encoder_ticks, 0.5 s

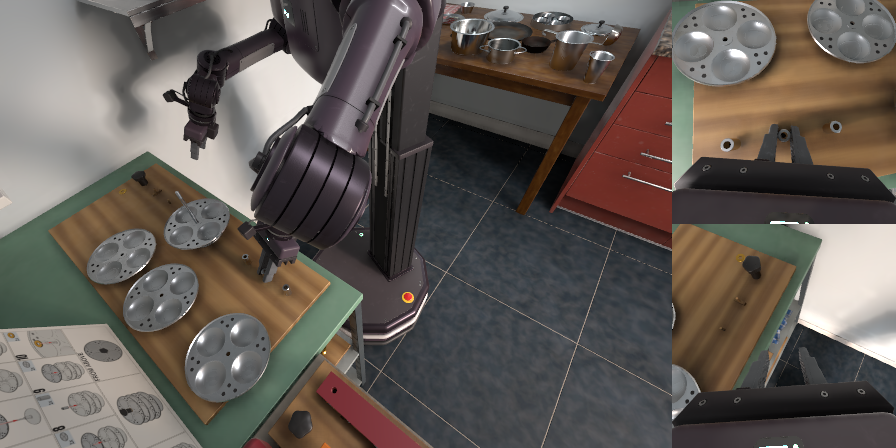R joints -15 37 -11 121 -35 -78 -82, 412 -285 906, 39 -27 -88, -58 -82 0, 42. L joints 73 41 -133 114 -24 -62 -29, 378 176 831, 53 9 -85, 18 -98 1, 17. Torso joints 842. Base. Camera 356 617 1460, -23 -59 -77, -88 46 -9
1875,2469,1927,3419,1651,1155,1111,42,2874,2511,540,3347,1776,1341,1713,17,842,0,0,2048

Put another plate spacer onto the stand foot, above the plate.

1874,2469,1927,3420,1651,1155,1112,42,2874,2536,577,3375,1726,1333,1725,9,842,0,0,2048
